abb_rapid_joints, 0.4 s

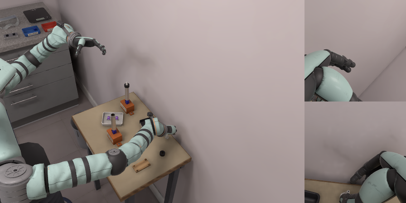R joints 87 32 -88 47 75 -43 97, 745 -128 865, 18 38 -91, 91 -43 0, 13, tips 12 21 105, 13 57 105, 5 37 62. L joints 69 59 -16 108 -83 51 -119, 470 74 1316, -31 -95 -4, -95 31 -3, 81, tips 13 10 103, 18 -89 104, 3 -89 105. Torso joints 224. Base. Camera 173 -765 1905, 42 58 -70, 84 -55 5
T_ROB_R: MoveAbsJ [86.7,31.9,-88.3,47.3,75.4,-42.7,97.2], vmax, fine, tool0;
T_ROB_R: g_MoveTo 13.5;
T_ROB_R: Set_thumb [12.5,20.9,104.6];
T_ROB_R: Set_index [12.7,57.1,105.3];
T_ROB_R: Set_middle [5.4,36.8,62.2];
T_ROB_L: MoveAbsJ [69.4,59.2,-16.2,108.1,-82.9,51.4,-118.6], vmax, fine, tool0;
T_ROB_L: g_MoveTo 80.6;
T_ROB_L: Set_thumb [12.7,10.3,103.3];
T_ROB_L: Set_index [17.8,-89.0,104.3];
T_ROB_L: Set_middle [3.4,-89.5,105.3];
Set_torso [224.3];
Set_base [0.0,0.0,0.0];

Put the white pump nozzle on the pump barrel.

T_ROB_R: MoveAbsJ [85.2,30.0,-88.2,44.5,74.5,-41.0,96.1], vmax, fine, tool0;
T_ROB_R: g_MoveTo 13.6;
T_ROB_R: Set_thumb [12.3,20.9,104.6];
T_ROB_R: Set_index [12.5,57.4,105.1];
T_ROB_R: Set_middle [4.9,36.6,61.9];
Set_base [0.0,-0.2,0.0];
